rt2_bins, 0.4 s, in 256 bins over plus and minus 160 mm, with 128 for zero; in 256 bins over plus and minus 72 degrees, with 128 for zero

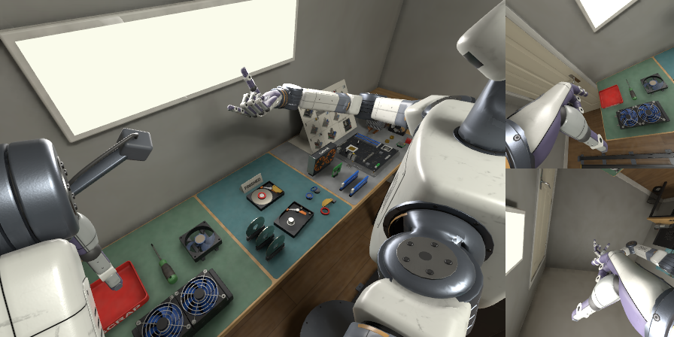R 561 -45 565, 35 56 75, -19 83 -53, 72, tips 15 -12 123, 16 105 124, 6 44 75, -10 40 66, -21 39 59. L 452 442 536, 0 0 -100, -100 0 0, 72, tips 15 12 123, 15 -105 124, 6 -44 74, -10 -40 66, -21 -39 60. Base. Camera 160 446 837, 45 -60 -66, -82 -57 -4

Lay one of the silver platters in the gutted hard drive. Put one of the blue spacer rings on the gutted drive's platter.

0 157 54 23 156 219 118 64 128 128 128 128 128 128 128 128 128 128 128 128 128 128 128 128 128 128 128 128 128 64 128 128 128 128 128 128 128 128 128 128 128 128 128 128 128 128 128 128
